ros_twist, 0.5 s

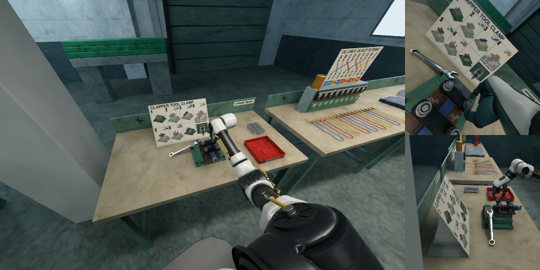R 568 -451 992, 0 -4 -100, 100 -10 0, 14, tips 16 27 124, 15 68 125, 6 43 70, -10 40 62, -22 39 56. Base. Camera 64 -51 1568, 65 -41 -65, -53 -85 0

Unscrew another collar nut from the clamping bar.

twist: {linear: {x: -0.002, y: 0.000, z: -0.002}, angular: {x: 0.32, y: -0.26, z: -1.93}}
gripper: {position: 0.014}
thumb: {thumb_x: 0.000, thumb_y: 0.000, thumb_z: 0.000}
index: {index_x: 0.000, index_y: 0.000, index_z: 0.000}
middle: {middle_x: 0.000, middle_y: 0.000, middle_z: 0.007}
ring: {ring_x: 0.000, ring_y: 0.000, ring_z: 0.005}
little: {little_x: -0.001, little_y: -0.001, little_z: 0.004}
cmd_vel: {linear: {x: 0.000, y: 0.000}, angular: {z: 0.000}}
